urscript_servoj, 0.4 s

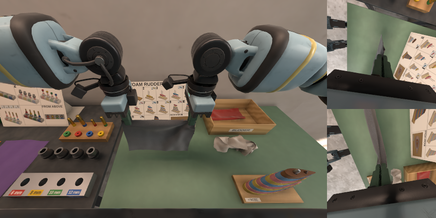R joints 123 30 -86 112 106 -96 -9, 402 -94 306, -1 0 -100, 100 4 -1, 3. L joints 134 34 -98 115 -69 87 -10, 400 118 309, 0 -1 -100, 100 3 0, 3. Torso joints 464. Base. Head 0 43. Camera 160 0 587, 73 0 -68, 0 -100 0
servoj([2.1466, 0.5270, -1.5009, 1.9521, 1.8438, -1.6668, -0.1608]) # right
rq_move(249) # right
servoj([2.3415, 0.6004, -1.7151, 1.9991, -1.2020, 1.5120, -0.1748]) # left
rq_move(249) # left
set_torso([0.464])
set_base([0.000, 0.000, 0.0000])
set_head([-0.0009, 0.7516])

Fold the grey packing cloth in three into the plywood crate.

servoj([2.1823, 0.5464, -1.4914, 1.9296, 1.8829, -1.6949, -0.1942]) # right
rq_move(243) # right
servoj([2.3637, 0.5659, -1.6909, 1.9502, -1.1637, 1.5420, -0.1817]) # left
rq_move(243) # left
set_torso([0.465])
set_head([-0.0013, 0.7490])
